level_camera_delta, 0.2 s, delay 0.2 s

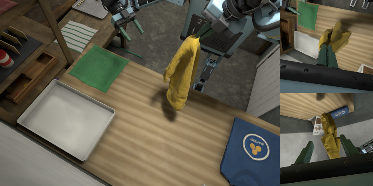R 5 652 652, 59 40 -70, 76 1 65, 70. L 216 430 440, -33 93 19, 82 38 -44, 3. Base. Camera 991, 4 89 46, 100 -4 0

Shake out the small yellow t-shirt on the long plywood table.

R500500500 L500500500500500500497
